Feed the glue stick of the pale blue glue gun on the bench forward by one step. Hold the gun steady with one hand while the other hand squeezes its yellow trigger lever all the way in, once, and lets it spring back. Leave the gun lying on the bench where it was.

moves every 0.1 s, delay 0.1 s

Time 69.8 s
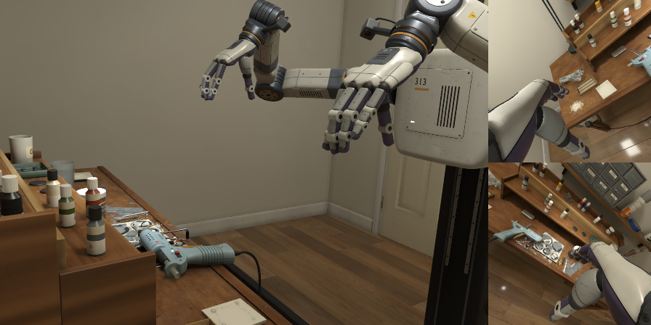C512 R493516526500600500414500448096t515488623i521606624m504606625r487607622l472604602e523510609 L544524412500600500586500552096t515512623i521394624m504394625r487393622l472396602e632516395

hold
Lm500502500
Li498500500m500519499r500511501l500502501
Li496500500m500544485r500542494l502524507
Li495500500m501556462r502564467l506554496
Lm502542456r503552448l507562468
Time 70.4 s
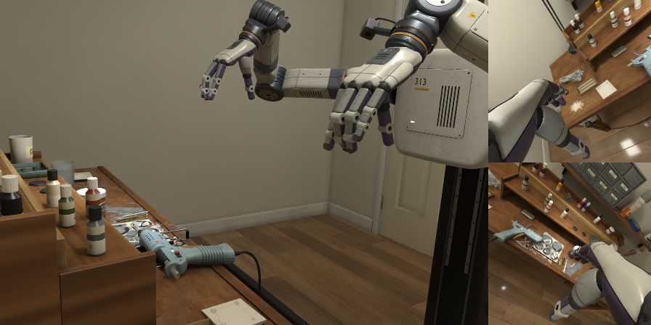C512 R493516526500600500414500448096t515488623i521606624m504606625r487607622l472604602e523510609 L544524412500600500586500552076t515512623i517395624m505447600r488449604l476436606e632516395

Li498500500m502519468r502524453l504539454
Ll502512462
Lm501501494r500500493
Rt500501500i500499500m500499500r500499500l500499500 Lt500499500i500501500m500500495r500500497
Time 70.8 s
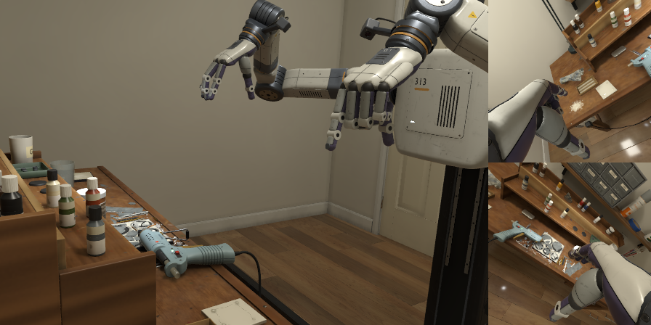C512 R493516526500600500414500448096t515488623i521606624m504606625r487607622l472604602e523510609 L544524412500600500586500552071t515512623i516395624m506457578r490460568l479461562e632516395

R499501498t500512501i500488501m500488500r500488500l500491505 L498501502500502500500t500488501i500511501l500500498
R497503494t500511501i500487501l500492504 L494502504499504501500t500486501i500512501
R492507487499500499500t500510501i500488501m500488500r500489500 L488506510497509502500t500492501i500507501
R487511479t500506500i500495500m500495500l501496502 L480510515495515503500t500487501i500514501m500500499r500500499l501500498
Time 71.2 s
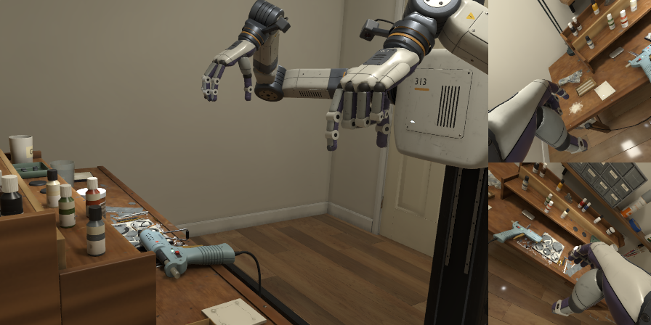C512 R492517523500600500414500448080t515499624i521593626m504594625r488595622l472595607e522511608 L542525414499600498588502547053t515500624i516406625m506457574r490460566l478461560e631517396

R483517472498500498500t500502500i500499500m500500499r500496500l500498501 L473514521493521504500t500495500i500505500m500500501r501500500l501500500
R480521466498499498500t500510501i500496500m500499500 L468518524492525505500t500485500i500514500m500500499r500500499l501500499
R479524464498499498500t500502500i500500499 L467521527492527505500t500501500i500499500m500500501r500500501l500500501
R479525464498500498500t500509500i500496500m500497500 L467522527492527505500t500503500i500497500
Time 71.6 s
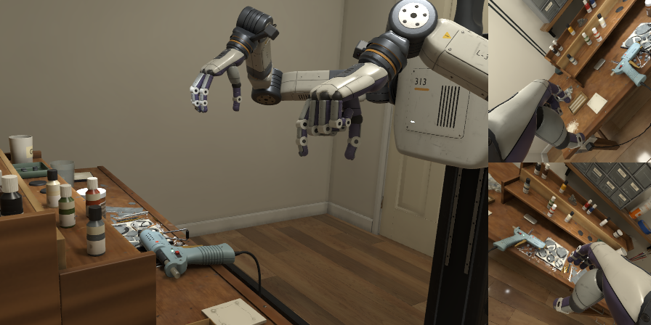C512 R484525511503600498415502448069t515506625i521589625m504592625r488591622l472593608e518514598 L530531422492599490598510517037t515489625i516418626m506456574r490460565l479461559e626521398

R480526465497500498500t500497499i500502500m500498500 L467523526492527506500
R480528466 L467524525491528506500
R481528467497500499500t500495500 L468526525491528506500
R481530467497500498500 L469527525492528506500
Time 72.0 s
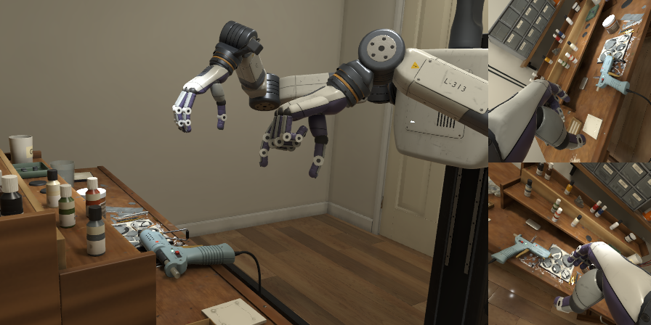C512 R477535498506600495415503447071t515504624i521590625m504590625r488591622l472593608e516519587 L517540432480597483596516479046t515495625i516412626m506457575r490460566l479461560e620526402

R481531468497500498500 L469528524492528506500
R481532469498499498500 L470529523492527506500e483510513
R482533469498499499500 L470530523491528506500e481507514
R482533470497500499500 L470531523492528506500e479509517
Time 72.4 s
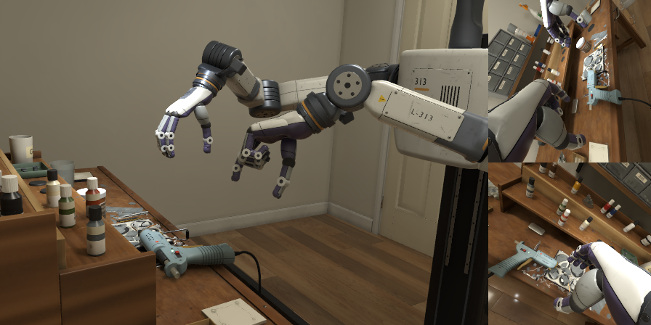C512 R470548485510599492416504446072t515503625i521590625m504590625r488591622l472593608e516523576 L504552441467593483580518443046t515495625i516412626m506457575r490460566l479461560e613530407

R483534471497500499500 L471531522492527505500
R483535472497500498500 L473532521492527505500
R484537473 L473533520491528506500
R485537474498500498500 L474535519491528506500
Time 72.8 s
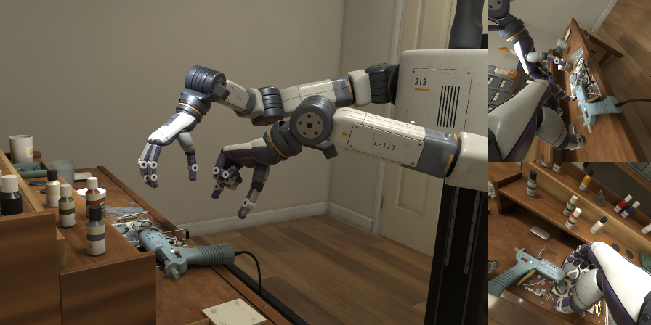C512 R463561474513599489416505446072t515503625i521590625m504590625r488591622l472593608e517527565 L493564450455588487553515416046t515495625i516412626m506457575r490460566l479461560e604535416

R487534477498500499500 L477532517492525505500
R489529482498500499500 L481527513493521505500
R492522488498500500500 L487520509495515504500
R495514492 L492514506497510502500
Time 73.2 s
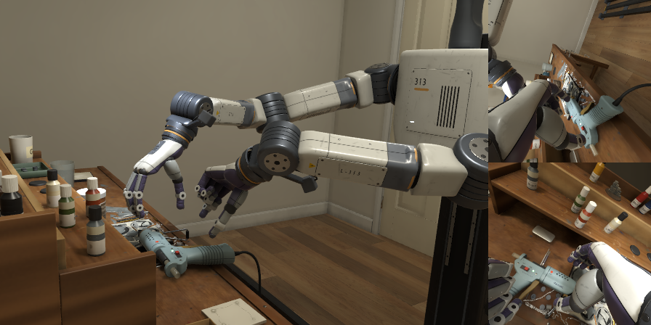C512 R459574466515598487416505446072t515503625i521590625m504590625r488591622l472593608e519530554 L484575456447584494524509403046t515495625i516412626m506457575r490460566l479461560e594537428

R498507496499500500500 L496507504498506501500
R499502498
hold
hold
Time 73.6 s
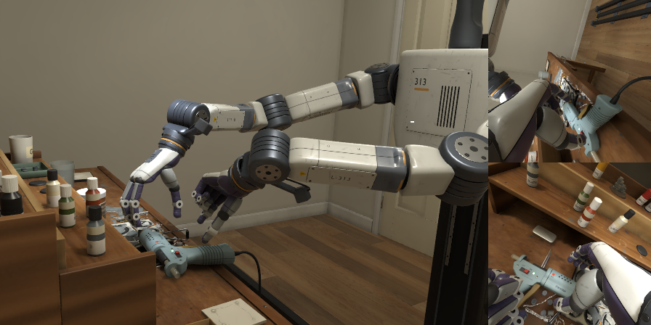C512 R458575465515598486416505446072t515503625i521590625m504590625r488591622l472593608e520531553 L484576456446584495521508402046t515495625i516412626m506457575r490460566l479461560e592537431

R500500500
Ri500499500m500499500r500499500l500499500
R500503500t500504500i500495500m500495500r500495500l500495501 L500503500
R499508500l500494501 L499508499
R499516500t500504500i500495500m500495500r500495500l500494501 L499516500
R499524500t500504500i500496500m500496500r500496500l500497500 L499524500
